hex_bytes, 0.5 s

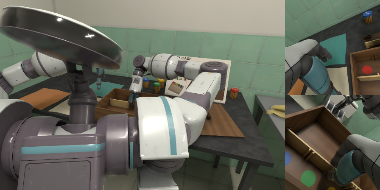R -37 507 935, -15 99 1, -22 -3 -97, 4, tips 21 44 153, 27 69 155, 6 68 154. L -244 387 976, 0 100 0, 9 0 -100, 119, tips 22 14 152, 30 -130 154, 6 -130 154. Base. Camera 1334, 1 43 90, 100 -3 0

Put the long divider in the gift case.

7F68027B2800800800FFF800800800800800800800800800800800800800800800000800800800800800800800800800800800800
